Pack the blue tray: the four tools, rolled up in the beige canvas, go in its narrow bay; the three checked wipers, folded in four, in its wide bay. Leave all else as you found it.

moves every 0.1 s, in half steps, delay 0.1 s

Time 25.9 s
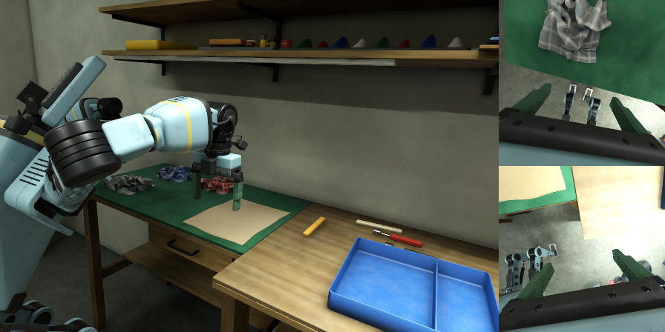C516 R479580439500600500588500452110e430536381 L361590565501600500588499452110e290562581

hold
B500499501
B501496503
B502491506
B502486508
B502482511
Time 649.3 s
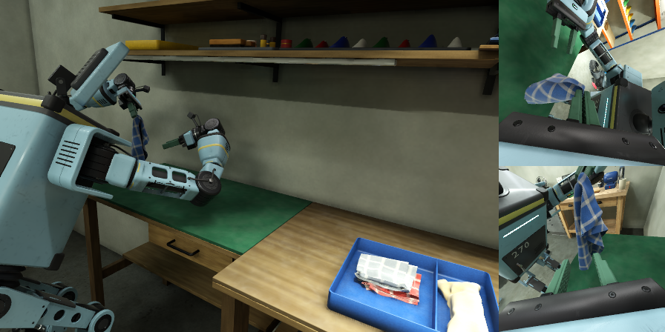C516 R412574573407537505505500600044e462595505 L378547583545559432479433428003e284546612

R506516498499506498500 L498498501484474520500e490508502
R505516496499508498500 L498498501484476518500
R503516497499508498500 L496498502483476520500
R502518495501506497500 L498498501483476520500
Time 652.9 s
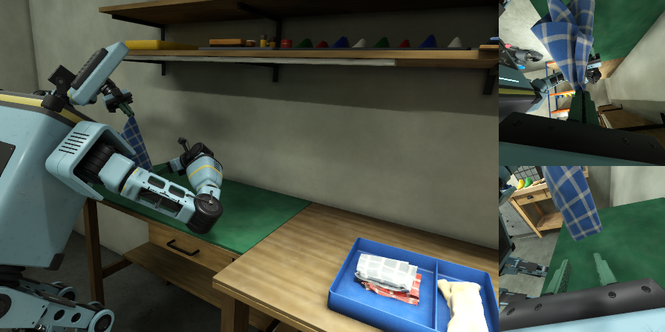C516 R409601567420547537542501591044e466605476 L375545584571552452567471568003e263542608

R497512497499506498500 L498500501480478515500
R497510497499506498500 L498498501481478512500
R497510497499506498500 L496500502483482511500
R497508497499504498500 L498498501487486510500
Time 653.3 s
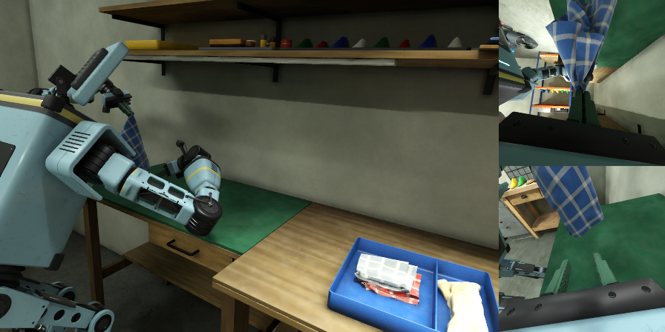C516 R408603566422549540546501589044e467605473 L374545584573552456557489582003e260540607

R497508499499502498500 L498500501488488507500
R499506498 L498500501490490507500
R499504498500502500500 L498500501493492505500
hold
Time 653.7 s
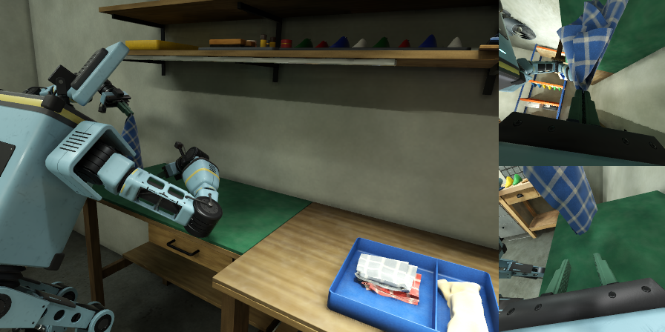C516 R408605566423550541548501588044e466605472 L374545584574553458550499587003e259538606

hold
hold
hold
hold
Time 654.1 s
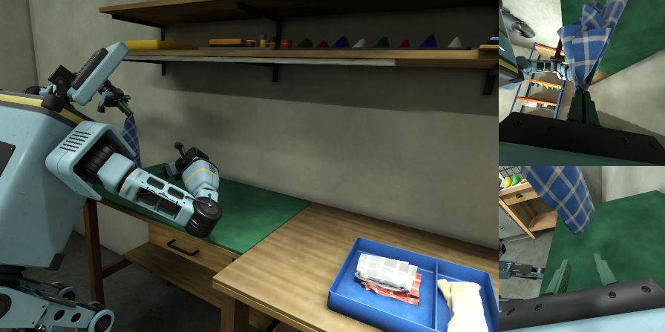C516 R407605566424549542548501588044e467605472 L374545584574553459549500587003e259538606

hold
hold
hold
hold
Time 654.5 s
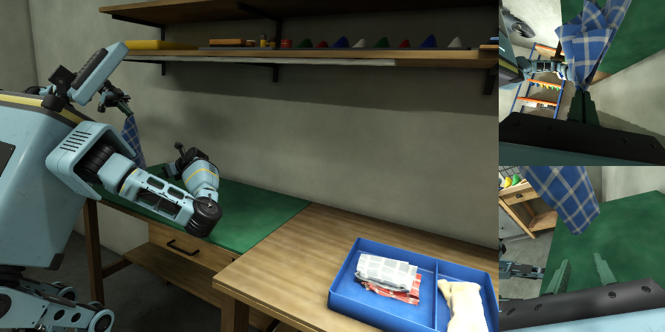C516 R407605565424549542548501588044e467605472 L374545584574553459549500587003e259538606

hold
hold
hold
hold
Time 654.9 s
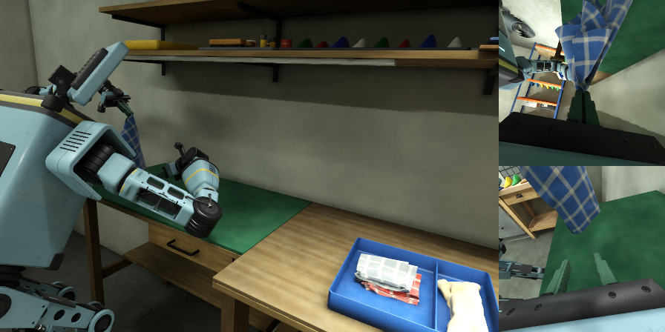C516 R407605565424549542548500588044e466605472 L374545584574553459549500587003e259538606

hold
hold
hold
hold
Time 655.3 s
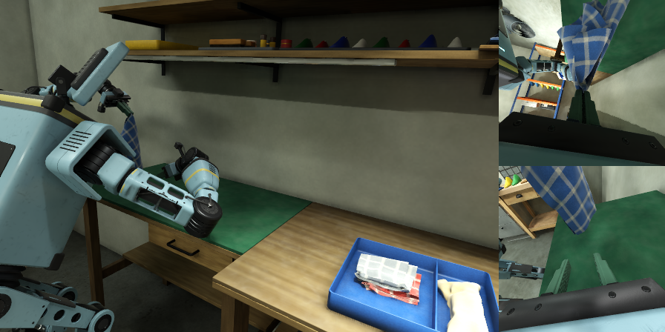C516 R407605565424549542548500588044e466605472 L374545584574553459549500587003e259538606

hold
hold
hold
hold
hold
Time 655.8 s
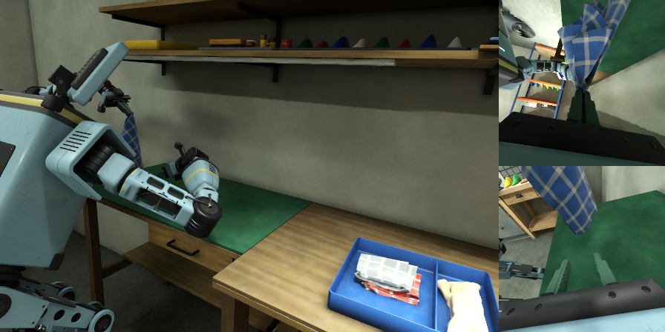C516 R407605565424549542548501588044e466605472 L374545584574553459549500587003e259538606

hold
hold
hold
hold
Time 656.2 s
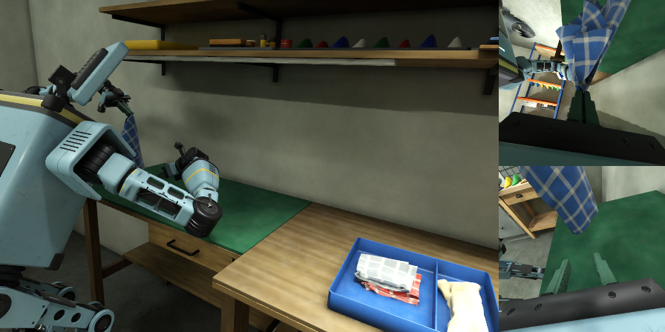C516 R407605565424549542548501588044e466605472 L374545584574553459549500587003e259538606

hold
hold
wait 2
L506502500501506497500
L514504498503512497500
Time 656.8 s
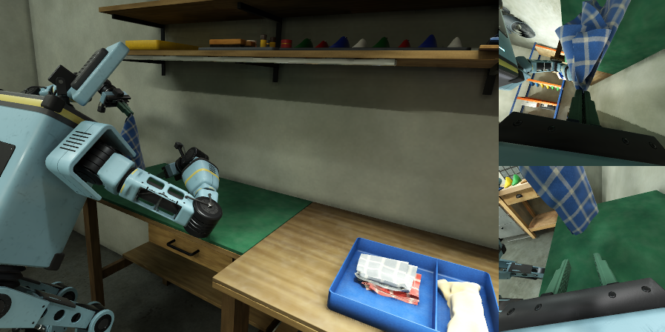C516 R407605565424549542548500588044e466605472 L374545584574553457551499586003e260539606

L520508500503518497500
L522508500505520496500
L521508498506520493500
L520508496506520493500e537526515
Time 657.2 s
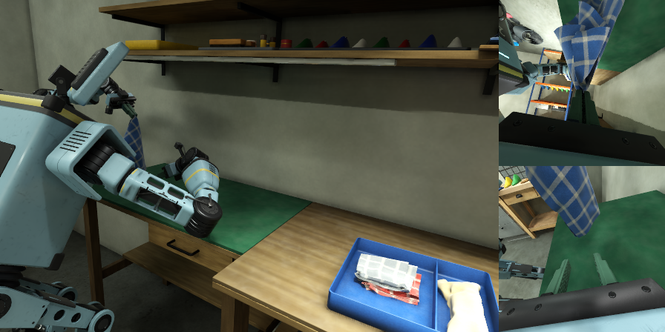C516 R407605566424549542548501588044e466605472 L379547584569552449562494578003e267542609

L519510499505522496500
L522510500505522496500
L522510500506520493500
L519508499506520493500
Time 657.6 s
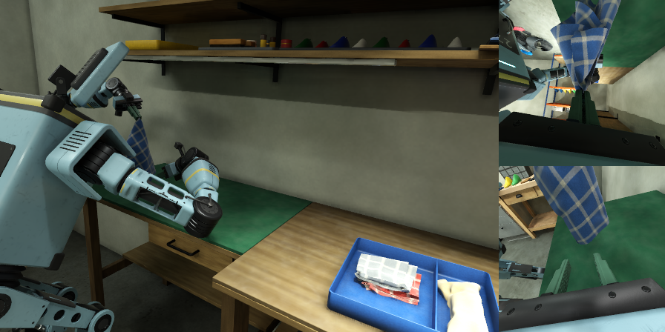C516 R408605566424550542548501588044e466605472 L383549584562551441574488566003e277546611

L519508499506522493500
L522510500507522495500e550520505
L522508500505520496500e552524504
L520510500505520496500
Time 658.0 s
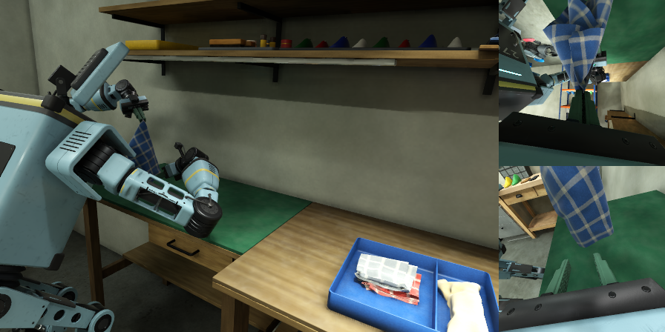C516 R407605565424550542548501588044e467605472 L388551584554552433583482553003e287551612

L515510500506522493500
L512512502506520493500
L508518509505516496500
L501526517503512497500
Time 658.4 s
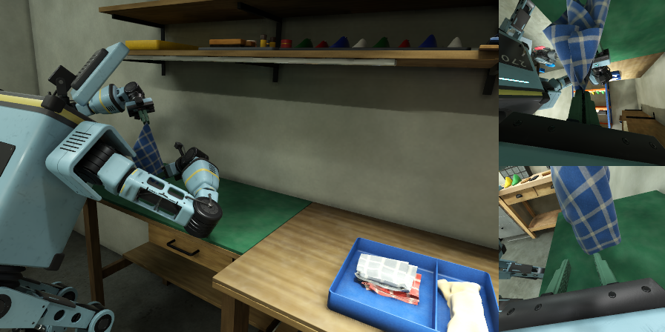C516 R407605565424549542548500588044e467605472 L390554585546553428589476539003e295553612

L487536525
L474542531502502499500
R498500501 L468542533
L468542533
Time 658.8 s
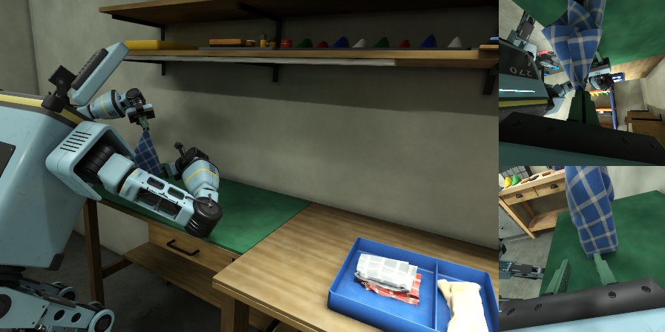C516 R407605566424549542548500588044e467605472 L386562591544553428590475536003e291559613

L470542532501500502500
L468544533501498502500
L468544531503496501500e464512502
L467544529
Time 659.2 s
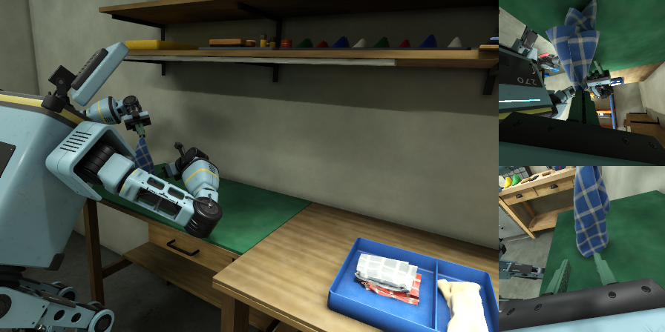C516 R407605566424549542548500588044e467605472 L379572598545554429589475538003e284564614

L467542529503498503500
L468544531
L468544531501496502500
L468544531501496502500
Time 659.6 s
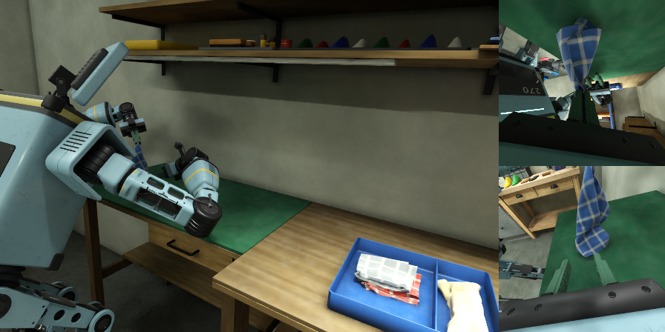C516 R407605566424549542548501588044e467605472 L371582605546555430589476539003e277568614

L467544529503498501500
L467544529503498501500
L468542531503496501500
L468542531503496503500
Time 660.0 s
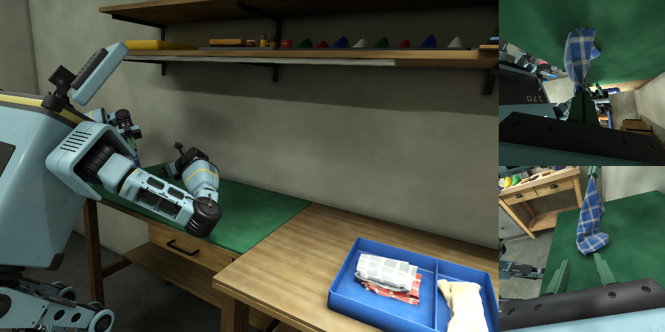C516 R407605566424549542548501588044e467605472 L364592612547557433588476541003e271572613

L467544529
L467544529501498502500e478512494
L468544531503496501500e481506497
L466544532503496501500
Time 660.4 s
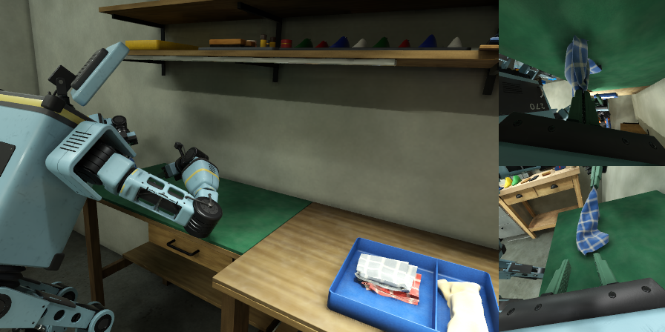C516 R407605566424549542548501588044e467605472 L357601619548559435587476543003e266575612

L468544531503498501500
L468544531503498501500
L468542531502496504500
L467542529502496504500
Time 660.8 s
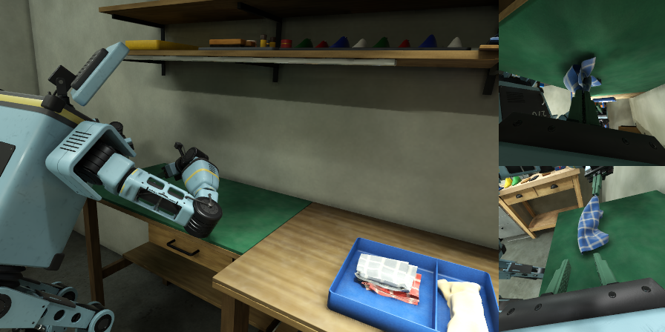C516 R407605566424549542548501588044e467605472 L349611626549560437586477545003e263578611

L470540528503498501500
L475536524503498501500
L482526519
L484518513501498502500
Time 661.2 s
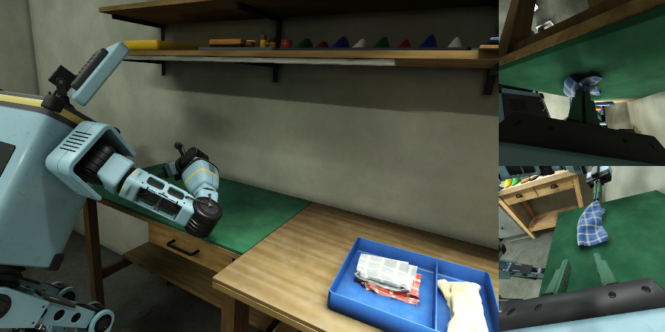C516 R407605566424549542548500588044e466605472 L344619631549561438586477546003e262581610

L492510506
hold
hold
hold
hold
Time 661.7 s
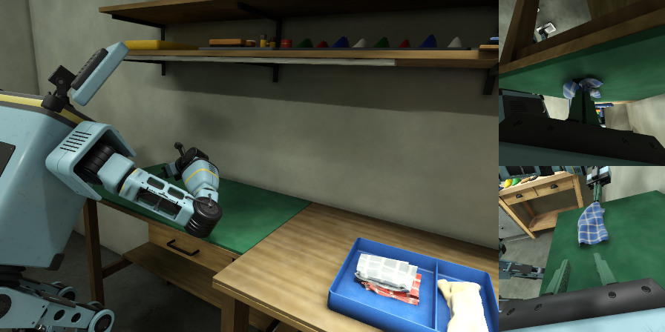C516 R407605566424549542548500588044e466605472 L343620632549562439586478546003e262581610

R495504509497502493500
R491508519492502486497
R486512530488502481500
R484514535485504476500
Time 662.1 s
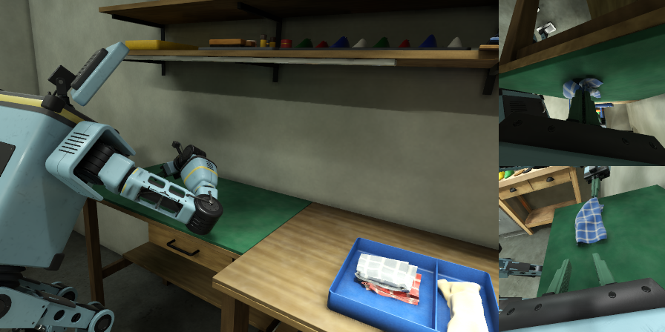C516 R405607569429558539549501587041e466604480 L343620632549562439586478546003e262581610

R481516538484506472500
R480518541484506472495
R480516541483504470500
R482514540483506470497e482466581
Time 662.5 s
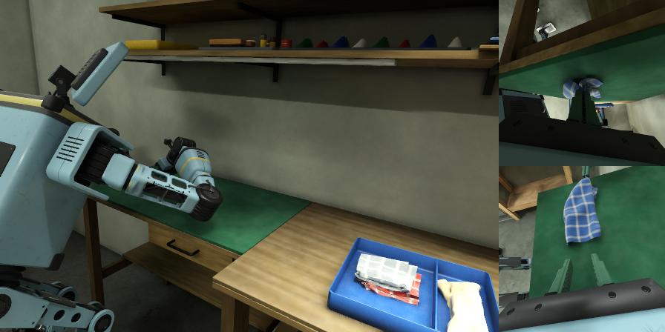C516 R401610578445577533552501585036e464600497 L343620632549562439586478546003e262581610

R482516540483506470500
R481516538483504470500
R481518536482504473500
R481518536480504474500
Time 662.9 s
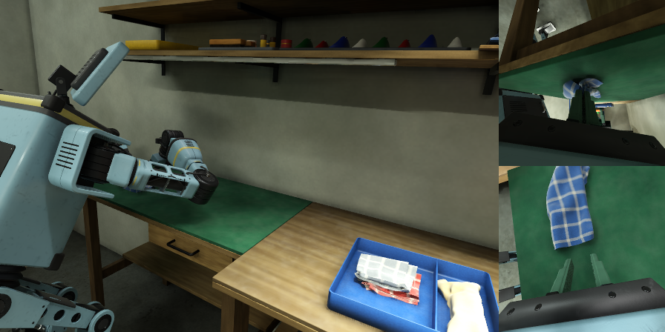C516 R397614587464591523556501583033e457593515 L343620632549562439586478546003e262581610

R480518535480504474500
R479516533481504475500
R484516529480504478500
R487514525483502481497
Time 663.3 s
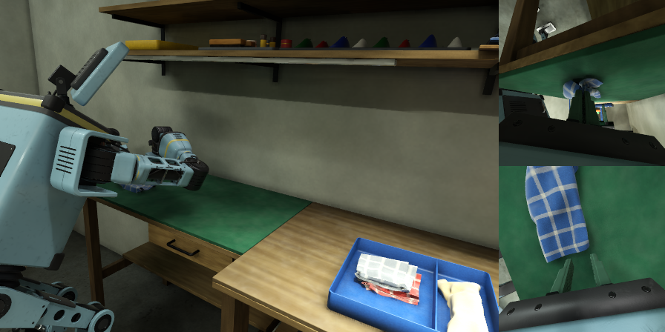C516 R393618594482598509558503581033e446587530 L343620632549562439586478546003e262581610

R487512521487502484500
R490510517490502487500
R492508512492502491500
R495506509492502492500
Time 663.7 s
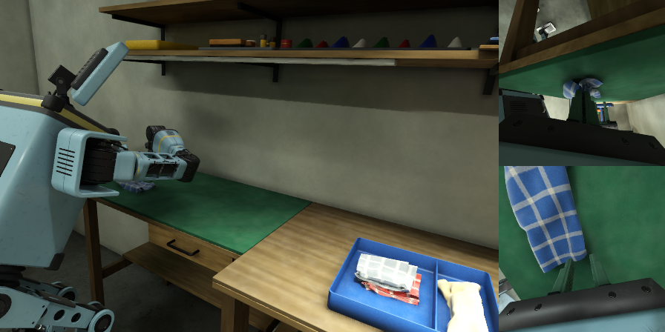C516 R390621598493600500560505580030e438584537 L343620632549562439586478546003e262581610

R498502505
hold
hold
R500510500
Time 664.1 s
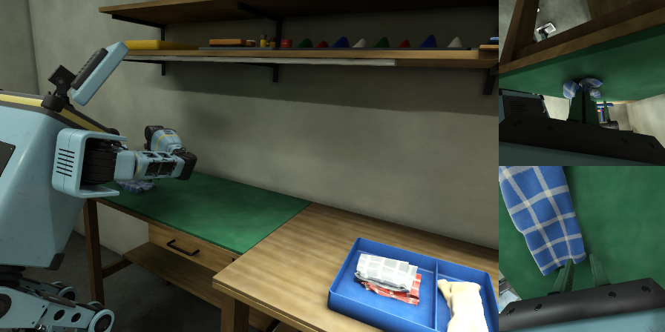C516 R390621599495600498560505580030e437583538 L343620632549562439586478546003e262581610

R498520501
R498524501
R501524502
R500522500
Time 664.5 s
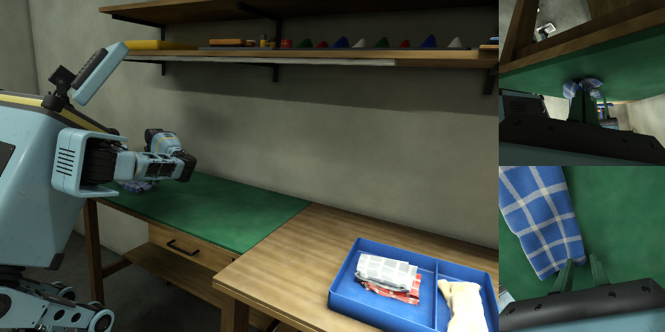C516 R390626599494600498560505580030e436586538 L343620632549562439586478546003e262581610

R500518500
R500510500
hold
hold
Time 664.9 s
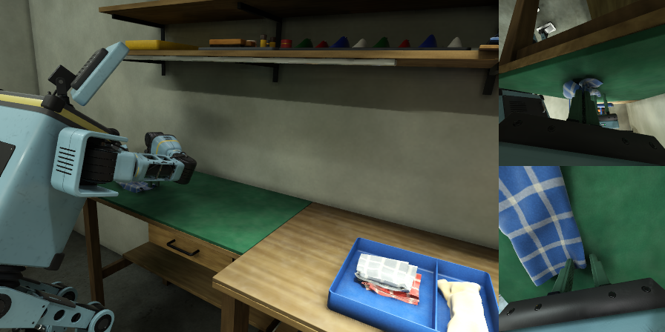C516 R390628599494600498560505580030e436587537 L343620632549562439586478546003e262581610

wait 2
R500502500
R500504500
R500506500
R500506500
R498506501
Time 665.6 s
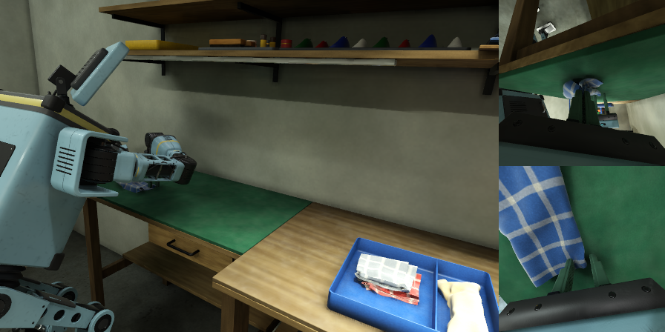C516 R390629599494600498560505580030e436587537 L343620632549562439586478546003e262581610

hold
R500506500
R500506500500500500496
R497506499
R497506497500500500496
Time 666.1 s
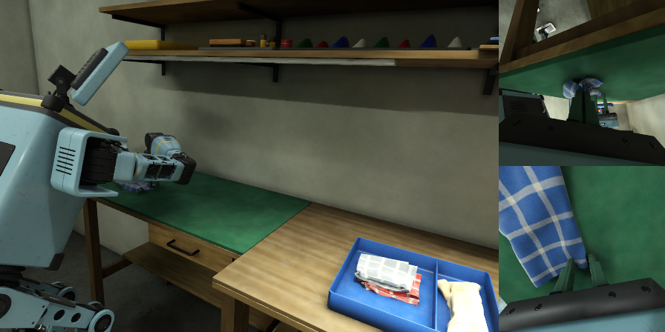C516 R389629599494600498560505580026e436587537 L343620632549562439586478546003e262581610

R497506497
R497506497500500500496
R496506495
R496506495501500502496
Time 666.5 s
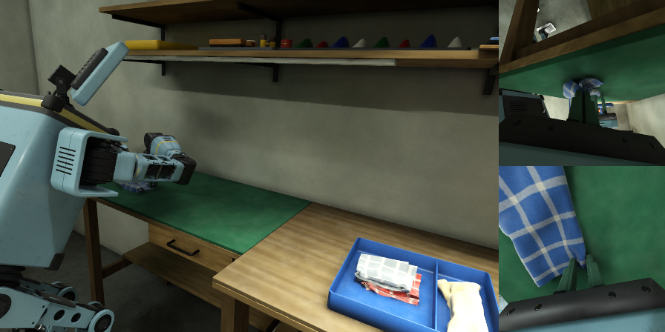C516 R389629598494600498560505580018e436588537 L343620632549562439586478546003e262581610

R496506495499500503500
R498506496
R496506495
hold
